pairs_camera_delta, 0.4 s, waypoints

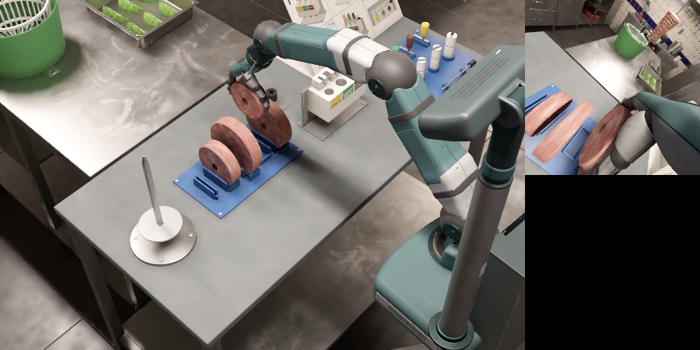R -35 -198 1919, 18 73 66, -69 -38 61, 96, tips 15 -15 121, 21 107 123, 4 105 125. Base. Camera 1535, -4 -66 -75

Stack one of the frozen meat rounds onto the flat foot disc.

position x=-35 y=-20 z=-83 rotation rx=+2.0 ry=-4.3 rz=+21.1 grip=-4 thumb thumb_x=-1 thumb_y=+23 thumb_z=+4 index index_x=-1 index_y=-18 index_z=+5 middle middle_x=+0 middle_y=-13 middle_z=+1 | base forward=+0 left=+0 turn_left=+0.0
